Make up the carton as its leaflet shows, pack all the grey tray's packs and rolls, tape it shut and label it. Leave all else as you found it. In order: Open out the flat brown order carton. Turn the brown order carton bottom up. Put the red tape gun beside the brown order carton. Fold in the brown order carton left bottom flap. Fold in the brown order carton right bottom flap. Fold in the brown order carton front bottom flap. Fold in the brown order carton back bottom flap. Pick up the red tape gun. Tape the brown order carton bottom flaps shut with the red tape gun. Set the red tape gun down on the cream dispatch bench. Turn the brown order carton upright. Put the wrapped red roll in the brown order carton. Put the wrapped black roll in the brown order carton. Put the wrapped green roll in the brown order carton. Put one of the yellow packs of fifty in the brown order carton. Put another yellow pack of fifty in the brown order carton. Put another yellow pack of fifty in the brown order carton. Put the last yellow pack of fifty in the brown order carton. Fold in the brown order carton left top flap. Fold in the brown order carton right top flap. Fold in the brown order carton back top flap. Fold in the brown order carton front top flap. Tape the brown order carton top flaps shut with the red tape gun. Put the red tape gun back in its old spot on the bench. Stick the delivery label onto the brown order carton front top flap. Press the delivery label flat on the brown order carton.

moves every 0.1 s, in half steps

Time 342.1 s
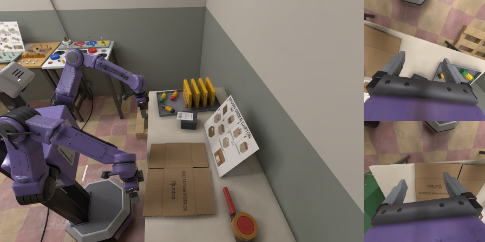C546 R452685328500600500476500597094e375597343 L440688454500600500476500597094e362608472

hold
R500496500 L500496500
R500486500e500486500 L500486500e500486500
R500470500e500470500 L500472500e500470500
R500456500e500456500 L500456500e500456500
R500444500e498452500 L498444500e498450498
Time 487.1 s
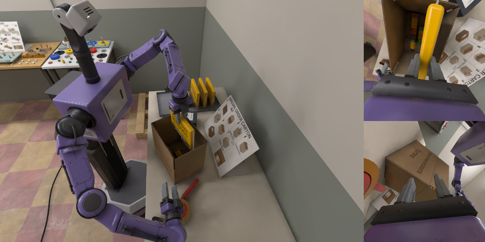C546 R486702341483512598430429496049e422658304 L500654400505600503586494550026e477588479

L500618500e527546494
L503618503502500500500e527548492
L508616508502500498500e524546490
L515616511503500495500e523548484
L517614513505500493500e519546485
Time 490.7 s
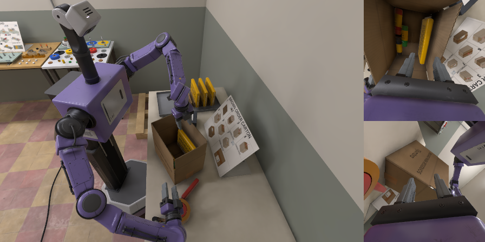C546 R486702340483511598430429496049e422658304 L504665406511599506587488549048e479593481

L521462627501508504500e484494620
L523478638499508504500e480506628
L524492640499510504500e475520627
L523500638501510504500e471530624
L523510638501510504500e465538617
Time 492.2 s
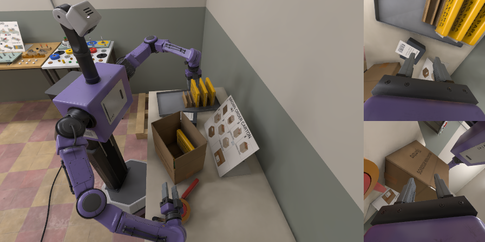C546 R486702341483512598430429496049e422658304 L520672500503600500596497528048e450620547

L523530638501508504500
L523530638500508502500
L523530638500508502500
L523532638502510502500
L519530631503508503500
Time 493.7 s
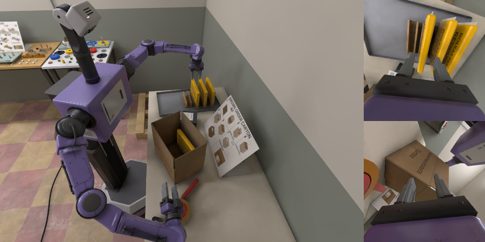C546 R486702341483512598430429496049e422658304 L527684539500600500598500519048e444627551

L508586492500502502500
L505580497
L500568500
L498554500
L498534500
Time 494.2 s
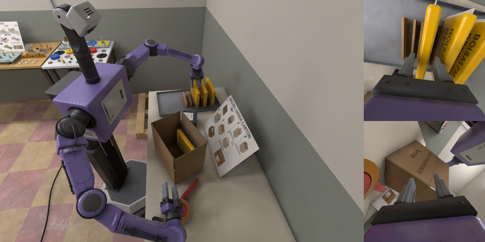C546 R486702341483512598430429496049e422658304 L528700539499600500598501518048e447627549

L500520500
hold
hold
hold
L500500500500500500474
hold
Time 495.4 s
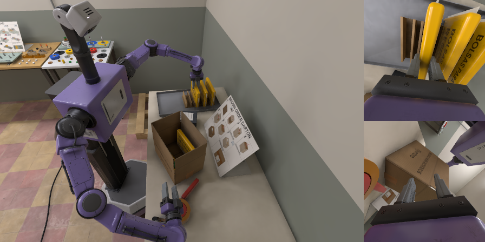C546 R486702341483512598430429496049e422658304 L528701539500600500598500518026e447627549

L500448500
L500426498
L500400498
L498386490
L489396453
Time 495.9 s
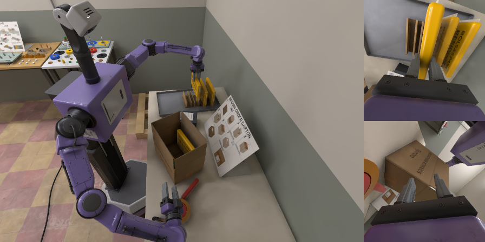C546 R486702341483512598430429496049e422658304 L528682538500600500598500518026e445626550

L480416412
L473430383500498498500
L471434373499494496500
L471436371499488494500e515482493
L471436373498484492500
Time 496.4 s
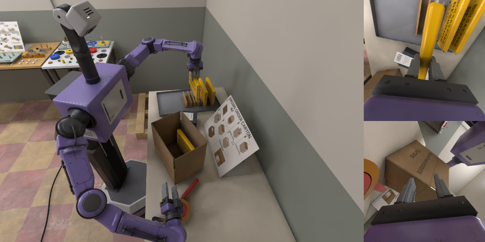C546 R486702341483512598430429496049e422658304 L522666511503600500597497523026e446623550

L473438373498484492500
L473436373498484492500
L473436371498484492500
L471436371498484492500
L471436373499486494500e543434453
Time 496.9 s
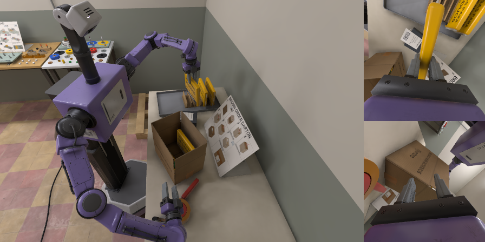C546 R486702341483512598430429496049e422658304 L516652483510600501593491536026e453612544

L472436375499486496500
L471438373500488498500
L471436373500488498500
L469438372500490498500e532422415
L468440370500492500500e528428407
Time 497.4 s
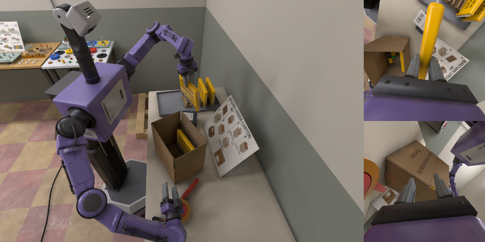C546 R486702341483512598430429496049e422658304 L510638454511599502589489544026e462594528

L468448368498494500500e526434400
L468454368498494502500e523440392
L467468364499494504500e520450389
L467480362499496504500e518460381
L466488358499496504500e515472378
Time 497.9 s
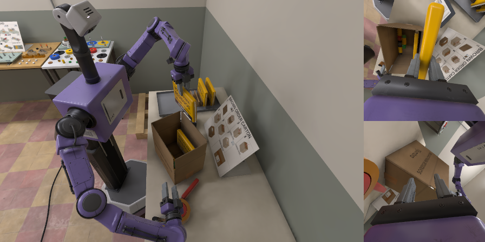C546 R486702341483512598430429496049e422658304 L502630423508600503587491548026e467581503

L464496359497498507500e513482376
L465510362497498507500e511494377
L467524374497498507500e509506385
L479520415
L488510458
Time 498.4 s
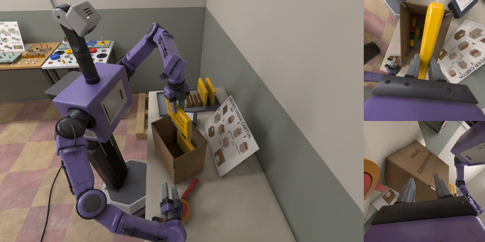C546 R486702340483512598430429496049e422658304 L496633397504600502587495550026e469580477

hold
hold
hold
hold
L500500498500500502500
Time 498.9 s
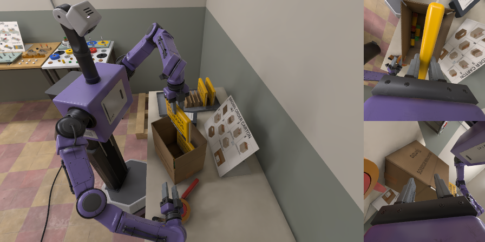C546 R486702341483512598430429496049e422658304 L496633397504600501587496550026e469580476

hold
hold
hold
hold
L499538504
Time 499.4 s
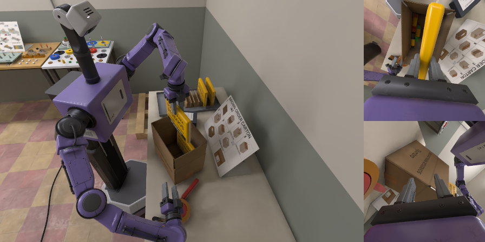C546 R486702341483512598430429496049e422658304 L496634396503600502587497550026e469580476

L499578506
L499608506e531532509
L501610504e532536505
L500610502e531540499
L500608502e527540494
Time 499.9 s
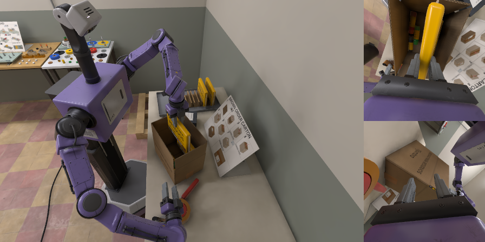C546 R486702341483512598430429496049e422658304 L496658397503600501587497550026e475587477

L500608502502498498500e526540490
L503610503e526542486
L505610505502500498500e523542483
L510608506502500498500e520544481
L510598506503500495500e518542481
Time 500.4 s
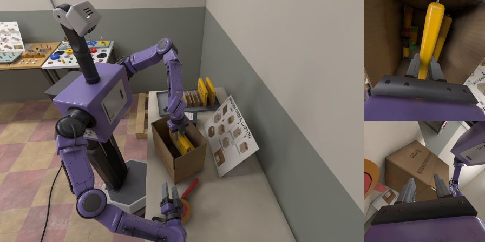C546 R486702341483512598430429496049e422658304 L497684398505600503586494550026e481597474

L505586505
L503572503
L503564503
L510552506502500498500
L519540512
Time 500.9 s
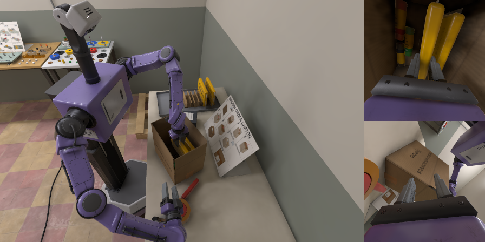C546 R486702340483512598430429496049e422658304 L499700399507600504586492550026e484605470

L533522519503500493500
L541508526505500493500e505508511
L534502521505500493500
L515504511503500497511
hold
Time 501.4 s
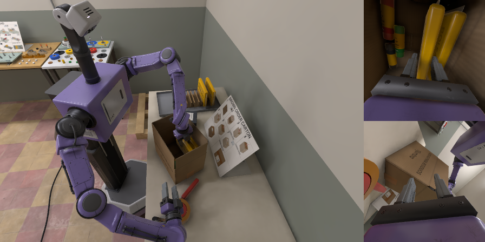C546 R486702341483512598430429496049e422658304 L505702403510599506586488550037e485607471

L500502500
L500502502500500498500
hold
hold
hold
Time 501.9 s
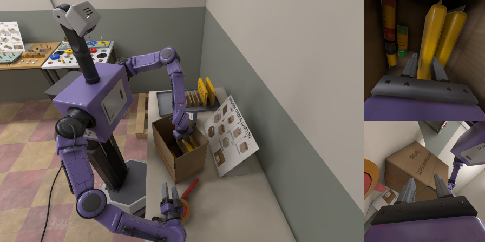C546 R486702340483512598430429496049e422658304 L505703403511599506586487550037e485606471

hold
hold
L498478500500500502500
L496452499
L495422497e489464515
L495408497
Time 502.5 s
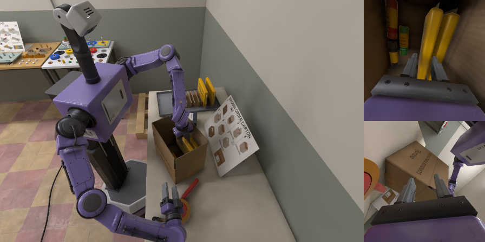C546 R486702341483512598430429496049e422658304 L505695402511599506586488550037e484603473

L498396498
L500390500e477452517
L500386500e477454517
L502390508500500502511e478458521
L513410548500504502500e481466553
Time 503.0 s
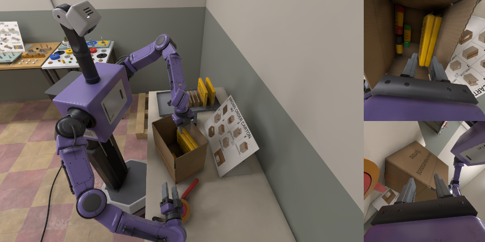C546 R486702340483512598430429496049e422658304 L504670402511599506586488550038e479592477

L525438593500506502500e486480593
L535466627499508504500e490498619
L540486641499508504500e488512626
L541502644499510504500e483524625
L538512641501510504500e478534620
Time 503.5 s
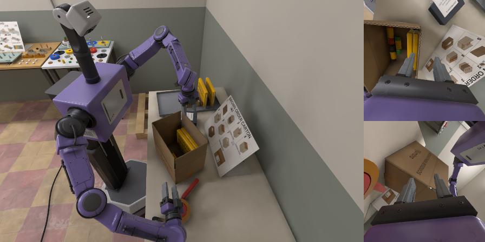C546 R486702341483512598430429496049e422658304 L512662429508600504589491544048e475591503

L536518640501510504500e474540611
L536524640501508504500e468546604
L538526641500508502500e464550596
L539528643500510502500e461554589
L539528643501510504500e459552579
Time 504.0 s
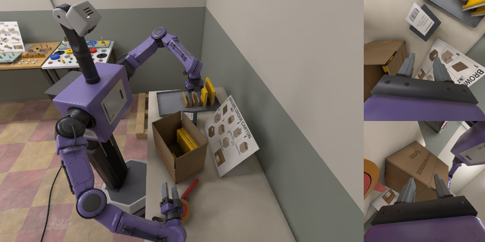C546 R486702341483512598430429496049e422658304 L520666461506600502593493537048e468602527

L538528641501510504500e458554569
L538528641501508504500e460550558
L538530641501508504500e462548550
L538530641501508504500e466544541
L536530641500510502500
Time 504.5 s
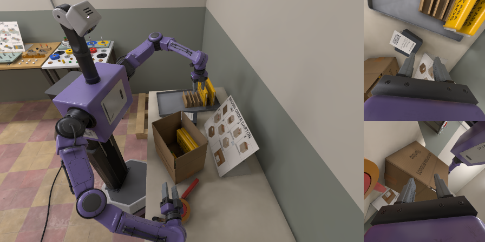C546 R486702341483512598430429496049e422658304 L529672493503600501595497530048e459613540

L538528641500510502500
L536528641500510502500
L538526641501508504500
L538526641501508504500
L538528641500508502500
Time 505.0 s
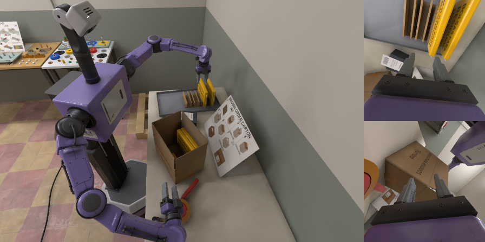C546 R486702341483512598430429496049e422658304 L538678525500600499597500523048e456618543

L534526634502510502500
L523518591
L512508544
hold
hold
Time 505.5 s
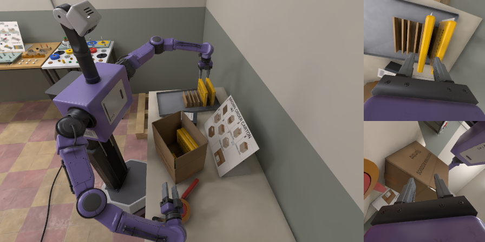C546 R486702341483512598430429496049e422658304 L543681543499600500598501519048e459619541

hold
hold
hold
hold
L500532500
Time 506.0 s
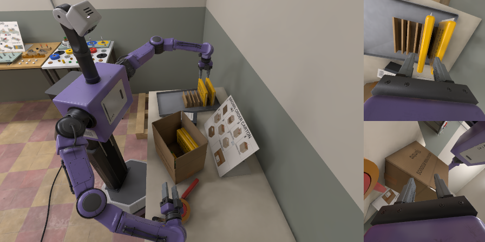C546 R486702341483512598430429496049e422658304 L543681543500600500598500519048e459619541

L500564502498502498500e504522501
L500584502e508530500
L501580504
L500566502
L500552500
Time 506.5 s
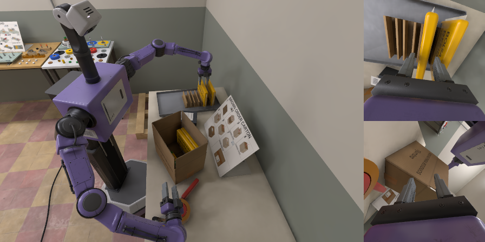C546 R486702341483512598430429496049e422658304 L543697543500600499598500518048e461624541

L500534498
L500520498
L500508500
hold
hold
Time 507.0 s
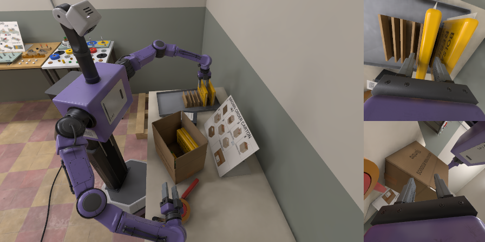C546 R486702341483512598430429496049e422658304 L543702543500600499598500518048e462625540

L500500500500500500474
hold
hold
hold
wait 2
L500488500502500500500
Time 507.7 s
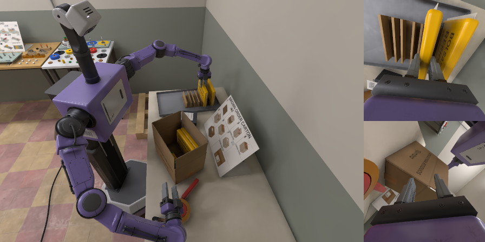C546 R486702341483512598430429496049e422658304 L543702543500600499598500518026e462625540

L500474500
L500448500
L500426500
L498400500
L496386491
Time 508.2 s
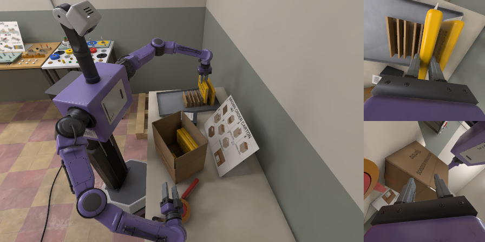C546 R486702341483512598430429496049e422658304 L543690543500600500598500518026e460622541

L486398456
L474420414
L464438387
L460442378e485490507
L460442376e494488501
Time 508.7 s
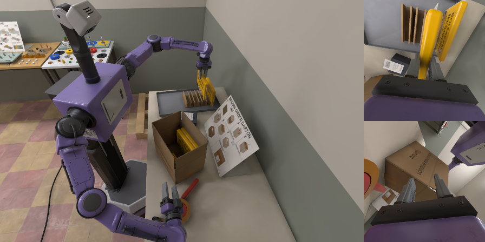C546 R486702341483512598430429496049e422658304 L537671525501600501598499518026e455617544

L460442378
L460442378
L459444376498498500500
L459444376498494500500
L460444376500490500500
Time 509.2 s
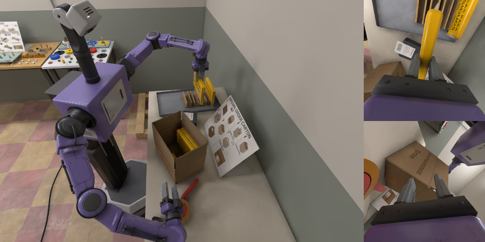C546 R486702341483512598430429496049e422658304 L528659498501600500598499520026e457611541

L460442378500488500500e524450462
L460444376500486500500e525448455
L460444376500486500500
L460444376500486498500
L460442378500486498500
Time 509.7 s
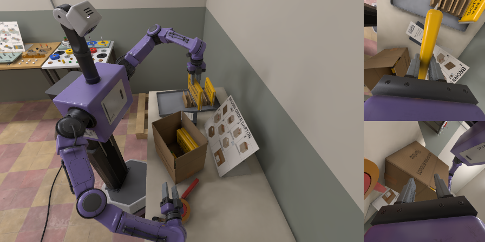C546 R486702341483512598430429496049e422658304 L520646470501600501595499530026e462598530

L460444378500486498500e519438430
L460444378500486498500e517440422
L460446376500486498500e514444417
L459450374498486498500
L459458372498486500500
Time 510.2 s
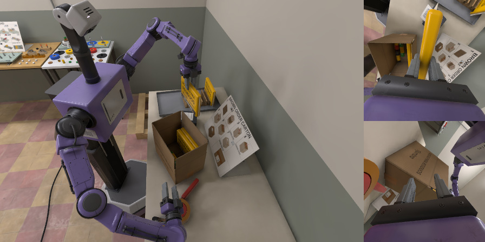C546 R486702341483512598430429496049e422658304 L511634442502600502591497541026e465584512

L458470370500486498500
L458482370500486498500e503466395
L456490369500488498500e503478395
L456498369500492500500e502486391
L458512370e502494391
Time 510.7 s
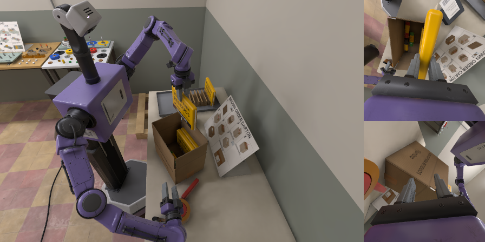C546 R486702341483512598430429496049e422658304 L501630412503600503587496550026e465576488

L460524380498498500500e502504399
L473522418
hold
hold
L499498504
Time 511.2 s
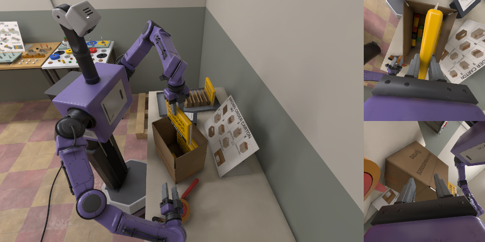C546 R486702340483512598430429496049e422658304 L496634395503600503586496550026e465576474

hold
hold
hold
hold
L499538504500500498500
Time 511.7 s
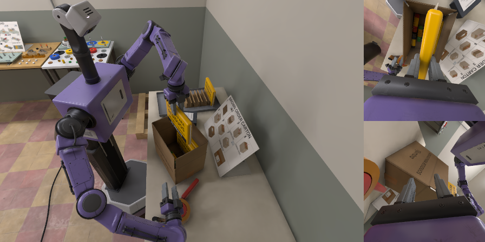C546 R486702340483512598430429496049e422658304 L495634396503600502586497550026e465576474

L498578509
L498606509e529526510
L499610506e533532503
L500612502e532536497
L500612500e528536489
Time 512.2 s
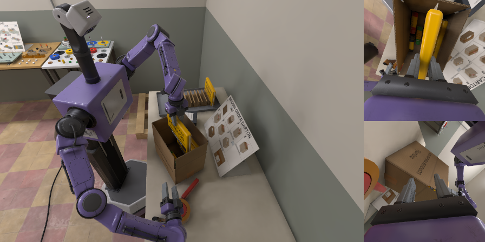C546 R486702340483512598430429496049e422658304 L495656397504600502586496550026e471582475

L502610502e527538486
L505608505e527540484
L512610509502500498500e527542484
L515608511
L514598509
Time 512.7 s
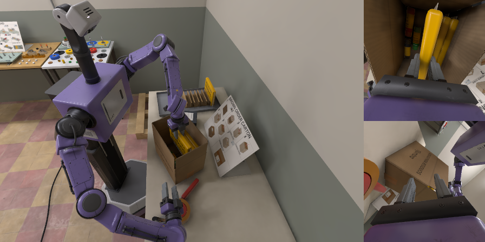C546 R486702340483512598430429496049e422658304 L497682398504600502586495550026e478592471

L510586508
L507574505
L505564503502500498500e513534485
L510550506503500493500
L514538509506500490500
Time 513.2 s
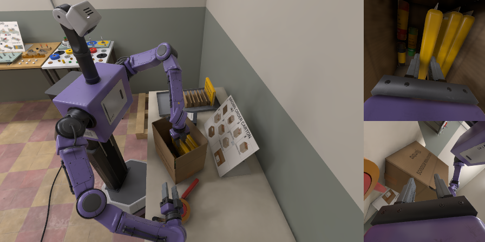C546 R486702341483512598430429496049e422658304 L499699399506600503586493550026e481600467

L512524508
L505514505503500495511
hold
L505500503
hold
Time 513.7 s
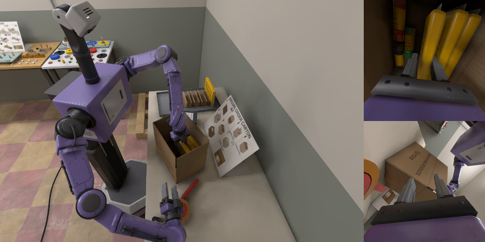C546 R486702340483512598430429496049e422658304 L501703400509599505586490550036e481601465

hold
hold
L502498502500500500500
hold
L502490502
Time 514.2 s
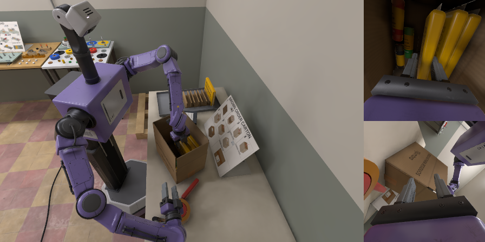C546 R486702340483512598430429496049e422658304 L501703400509599505586490550036e481601465

L500466502
L498438500
L496414501e484456522
L494402501e481454525
L498394500e480454527
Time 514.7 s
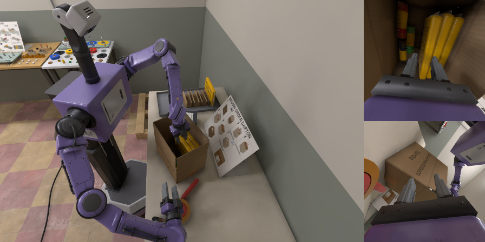C546 R486702340483512598430429496049e422658304 L500689400509599505586489550037e478593469

L498390498e475456524
L500386500e474456522
L508396517500502500511e477462534
L529418557500504502500e488474564
L549446600500506502500e497490593
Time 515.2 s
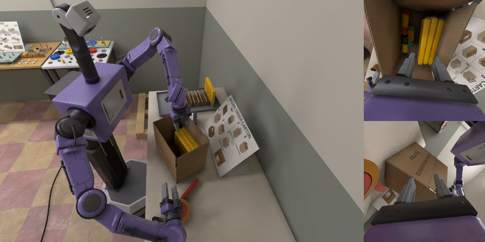C546 R486702340483512598430429496049e422658304 L502665403510599505586489549048e473584477

L563468625501508504500e500504609
L569484632500508502500e500514609
L569496632500508502500e499524605
L568502630500508502500e495530597
L568510630501508504500e494536592
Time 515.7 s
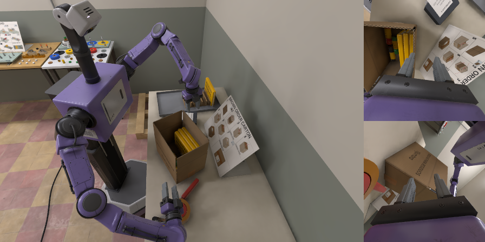C546 R486702341483512598430429496049e422658304 L517660432508600503590492543048e473587502

L569514632500508502500e492540584
L567518634500508502500e489540578
L566520635500508502500e487542571
L561520634500508502500e487542562
L559522632500508502500e486544556
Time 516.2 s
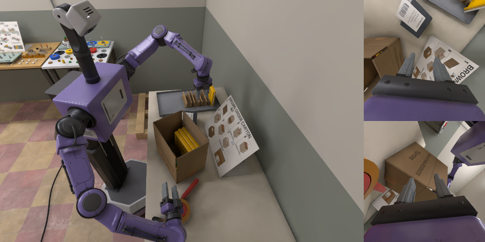C546 R486702341483512598430429496049e422658304 L533664463506600502593494537048e470597520

L557524633500508502500e486542548
L553524636500508502500e489542541
L550524638500508502500e488538538
L546528639500508502500e491538531
L542528638500510502500e493536524
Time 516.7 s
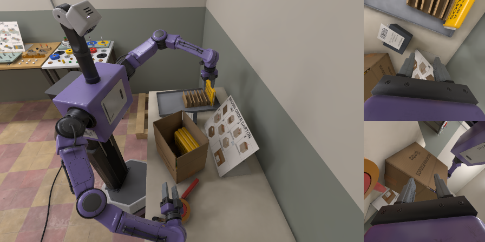C546 R486702341483512598430429496049e422658304 L545669494504600501595496531048e467606530

L540530639500510502500
L536530640500510502500
L534530640500510502500
L534530640500510502500
L533530634500508502500
